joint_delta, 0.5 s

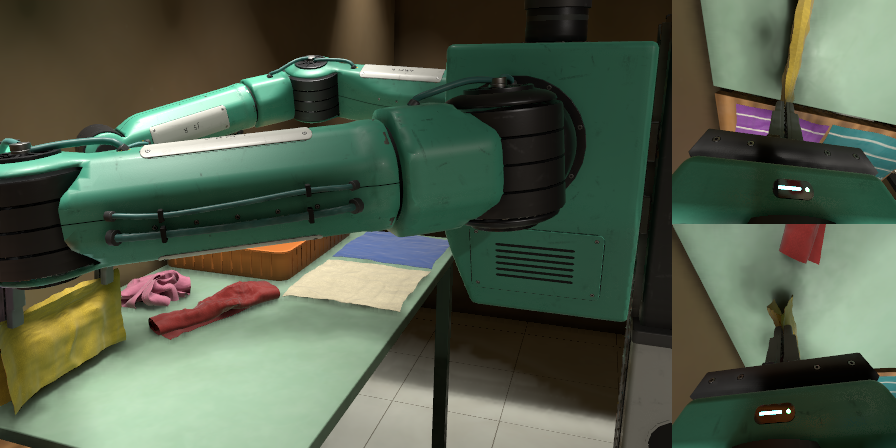R joints 95 -2 -110 54 -78 73 -37, 729 62 137, 11 1 -99, -99 -2 -11, 2. L joints 85 36 -88 77 82 -83 -48, 725 248 138, 11 0 -99, -99 -1 -11, 2. Torso joints 636. Base. Camera -11 852 489, 37 -89 -26, -92 -38 -1

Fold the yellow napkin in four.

R499500499500499500500502 L500500499499499500500502 B500500500
